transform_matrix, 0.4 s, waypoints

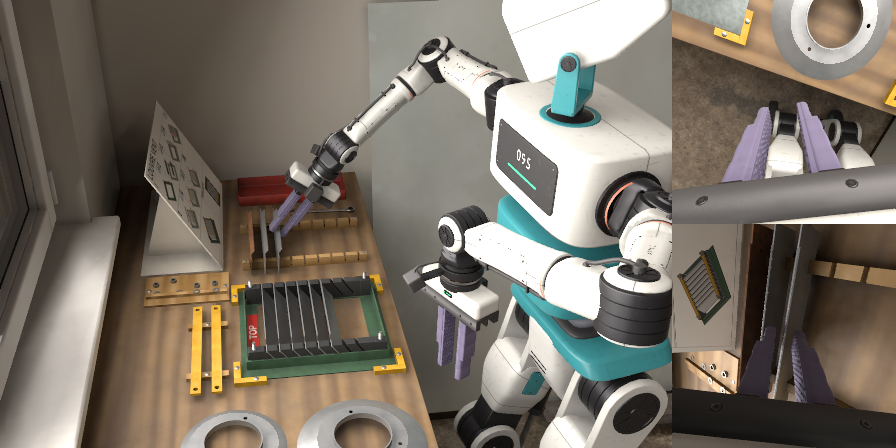R 452 -575 57, 59 -11 -80, -79 14 -60, 20. L 341 180 218, -1 0 -100, 30 -95 0, 31. Base. Camera 837 1142 1135, -25 -82 -52, -95 30 -1
right matrix: -0.179 -0.790 0.586 0.452 -0.984 0.140 -0.111 -0.575 0.006 -0.597 -0.803 0.057; gripper: 0.020
left matrix: 0.955 0.297 -0.005 0.341 0.297 -0.955 -0.004 0.180 -0.006 0.002 -1.000 0.218; gripper: 0.031
base: 0.000 0.000 0.000

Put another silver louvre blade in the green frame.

right gripper: 0.000
